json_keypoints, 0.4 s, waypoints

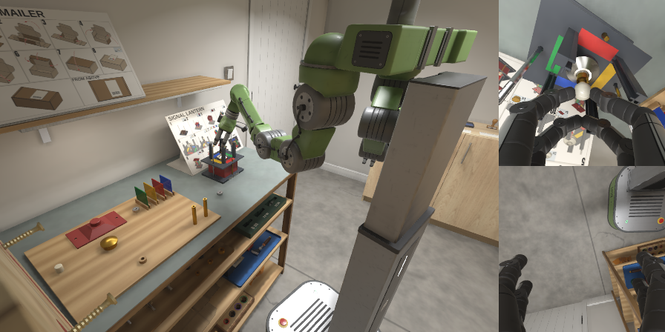R 164 -464 89, 0 0 -100, 0 100 0, 126, tips 18 -74 147, 18 74 147, -18 74 147, -18 -74 147. L 642 129 150, 27 25 -93, -68 73 1, 14, tips 19 16 146, 18 -15 146, -18 -5 142, -18 6 142. Base. Camera -272 745 635, 66 -58 -48, -65 -76 3
{"right": {"points": [164.9, -463.8, 209.0, 164.6, -536.8, 89.1, 164.3, -390.7, 89.0], "thumb": [18.4, -73.8, 146.7], "index": [18.4, 73.7, 146.7], "middle": [-18.4, 73.7, 146.7], "ring": [-18.4, -73.7, 146.7]}, "left": {"points": [610.3, 98.2, 261.4, 630.6, 141.3, 150.0, 654.0, 116.0, 149.8], "thumb": [18.5, 15.5, 145.7], "index": [18.4, -14.9, 145.8], "middle": [-18.4, -5.4, 142.1], "ring": [-18.4, 6.2, 141.9]}, "base": [0.0, 0.0, 0.000]}

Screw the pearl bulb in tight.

{"right": {"points": [164.3, -463.3, 209.3, 164.1, -536.6, 89.4, 163.8, -390.5, 89.2], "index": [18.4, 73.6, 146.7], "middle": [-18.4, 73.6, 146.7]}, "left": {"points": [601.7, 122.3, 261.9, 646.8, 127.5, 150.3, 644.2, 107.2, 150.2], "thumb": [18.5, 0.5, 139.7], "index": [18.4, 6.6, 135.6], "middle": [-18.4, 6.6, 137.1], "ring": [-18.4, -4.8, 136.4]}, "base": [-0.1, -0.2, 0.000]}
